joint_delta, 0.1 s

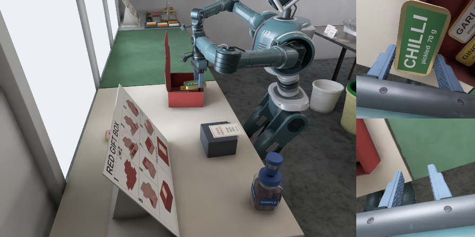R joints 120 54 -115 108 -74 85 -135, 434 -256 182, 0 0 -100, 6 -100 0, 40. L joints 96 30 -93 105 -85 89 -87, 424 86 137, 0 1 -100, 32 -95 -1, 62. Torso joints 408. Base. Camera 437 1251 678, 7 -83 -55, -100 -7 -2

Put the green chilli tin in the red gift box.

R500500500500500501500500 L490461503449493498393485 B500500500
